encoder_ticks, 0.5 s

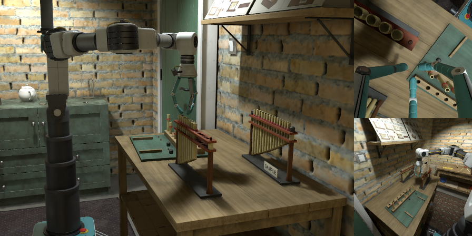R joints 100 60 -99 114 94 -88 -41, 533 -305 1028, -1 0 -100, -6 100 0, 25, tips 0 -19 199, 16 9 200, -17 10 199. Torso joints 409. Base. Camera 66 -1854 1333, 26 94 -20, 96 -26 1
3186,2734,925,3340,3117,1042,1582,25,0,-19,199,16,9,200,-17,10,199,409,0,0,2048

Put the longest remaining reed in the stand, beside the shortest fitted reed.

3115,2563,906,3318,3058,1119,1735,25,0,-19,199,16,9,199,-16,9,199,415,0,0,2048
